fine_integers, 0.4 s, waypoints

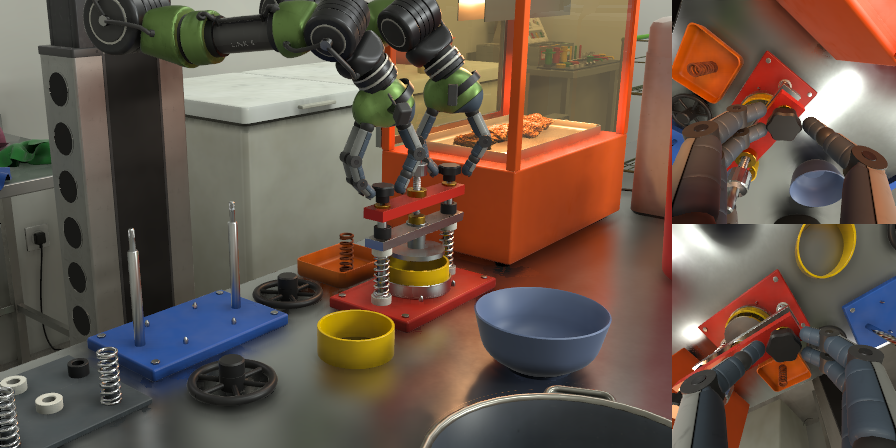R 569 -27 199, 0 -1 -100, -45 -89 1, 36, tips 0 -28 145, 12 24 147, -12 25 146. L 569 143 197, -1 -1 -100, 84 54 -1, 36, tips 0 28 145, 12 -26 147, -12 -24 147. Base. Camera 1282 -932 488, -63 72 -29, 75 66 0
56936,-2745,19857,30430,-7309,24,3584,0,-2815,14510,1151,2430,14670,-1152,2526,14639,56948,14341,19690,-15019,-27556,143,3590,0,2790,14505,1152,-2597,14694,-1151,-2423,14662,0,0,0

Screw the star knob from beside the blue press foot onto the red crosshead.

57047,-2741,19892,29966,9232,40,2812,0,-2446,14510,1151,2060,14671,-1152,2082,14640,57093,14286,19670,1061,-31398,-14,2828,0,2419,14605,1151,-2140,14694,-1152,-2084,14664,8,-19,-4
